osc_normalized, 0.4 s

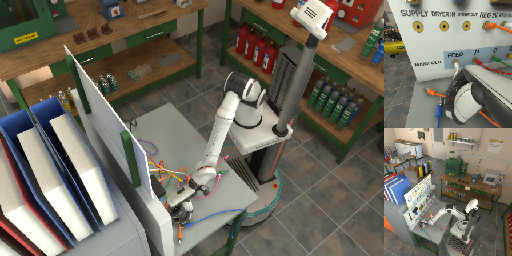R 637 402 3, 18 54 -82, 95 -31 1, 0, tips 24 58 156, 26 76 158, 9 61 101, -14 57 90, -30 57 81. Base. Camera 831 953 1409, -26 -58 -77, -92 39 1

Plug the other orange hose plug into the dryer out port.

[0.003, 0.000, 0.038, 0.000, 0.000, 0.000, 1.00, 0.000, 0.000, 0.000, 0.000, 0.000, 0.000, 0.001, 0.003, -0.035, 0.001, 0.007, -0.038, -0.001, 0.010, -0.029, 0.000, 0.000, 0.000]
